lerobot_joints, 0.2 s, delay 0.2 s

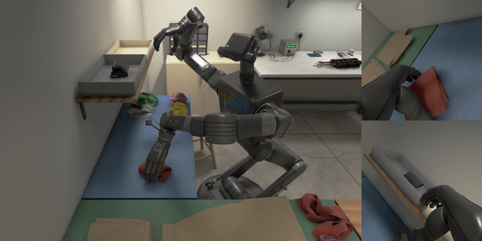R joints 145 69 -59 120 -86 106 -131, 347 -301 1221, 39 1 -92, 92 1 39, 62, tips 15 8 124, 21 85 125, 4 85 125, -12 86 121, -27 88 110. L joints 120 14 -118 101 72 -85 126, 536 69 823, 1 1 -100, -79 -61 -2, 96, tips 15 11 123, 21 -105 124, 4 -106 126, -13 -105 121, -28 -104 103. Torso joints 171. Base. Camera 702 760 1538, -32 -77 -55, -92 39 0
{"right_j1.pos": 145.0, "right_j2.pos": 69.1, "right_j3.pos": -59.3, "right_j4.pos": 119.6, "right_j5.pos": -86.1, "right_j6.pos": 106.5, "right_j7.pos": -130.5, "right_grip.pos": 65, "right_thumb_x.pos": 15.0, "right_thumb_y.pos": 8.0, "right_thumb_z.pos": 124.2, "right_index_x.pos": 21.1, "right_index_y.pos": 85.2, "right_index_z.pos": 125.4, "right_middle_x.pos": 3.7, "right_middle_y.pos": 85.5, "right_middle_z.pos": 124.9, "right_ring_x.pos": -12.2, "right_ring_y.pos": 86.1, "right_ring_z.pos": 121.3, "right_little_x.pos": -27.3, "right_little_y.pos": 88.1, "right_little_z.pos": 109.5, "left_j1.pos": 119.8, "left_j2.pos": 13.9, "left_j3.pos": -117.6, "left_j4.pos": 101.2, "left_j5.pos": 72.1, "left_j6.pos": -85.3, "left_j7.pos": 125.8, "left_grip.pos": 100, "left_thumb_x.pos": 14.8, "left_thumb_y.pos": 11.5, "left_thumb_z.pos": 123.2, "left_index_x.pos": 21.3, "left_index_y.pos": -104.6, "left_index_z.pos": 124.4, "left_middle_x.pos": 3.9, "left_middle_y.pos": -105.5, "left_middle_z.pos": 125.6, "left_ring_x.pos": -13.0, "left_ring_y.pos": -105.1, "left_ring_z.pos": 121.1, "left_little_x.pos": -27.9, "left_little_y.pos": -103.5, "left_little_z.pos": 102.7, "t1.pos": 171.1, "forward.pos": 0.0, "left.pos": 0.0, "turn_left.pos": 0.0}

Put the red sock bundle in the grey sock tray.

{"right_j1.pos": 145.1, "right_j2.pos": 69.1, "right_j3.pos": -59.3, "right_j4.pos": 119.6, "right_j5.pos": -86.1, "right_j6.pos": 106.5, "right_j7.pos": -130.5, "right_grip.pos": 65, "right_thumb_x.pos": 15.0, "right_thumb_y.pos": 8.1, "right_thumb_z.pos": 124.3, "right_index_x.pos": 21.2, "right_index_y.pos": 85.9, "right_index_z.pos": 124.6, "right_middle_x.pos": 3.7, "right_middle_y.pos": 85.7, "right_middle_z.pos": 124.7, "right_ring_x.pos": -12.2, "right_ring_y.pos": 85.9, "right_ring_z.pos": 121.3, "right_little_x.pos": -27.2, "right_little_y.pos": 88.5, "right_little_z.pos": 108.7, "left_j1.pos": 119.1, "left_j2.pos": 13.8, "left_j3.pos": -117.9, "left_j4.pos": 101.2, "left_j5.pos": 71.4, "left_j6.pos": -85.1, "left_j7.pos": 126.3, "left_grip.pos": 100, "left_thumb_x.pos": 14.8, "left_thumb_y.pos": 9.5, "left_thumb_z.pos": 124.2, "left_index_x.pos": 21.3, "left_index_y.pos": -102.6, "left_index_z.pos": 125.5, "left_middle_x.pos": 3.9, "left_middle_y.pos": -103.5, "left_middle_z.pos": 125.6, "left_ring_x.pos": -13.0, "left_ring_y.pos": -103.1, "left_ring_z.pos": 121.1, "left_little_x.pos": -27.9, "left_little_y.pos": -102.5, "left_little_z.pos": 103.7, "t1.pos": 171.1, "forward.pos": 0.1, "left.pos": 0.0, "turn_left.pos": 0.0}
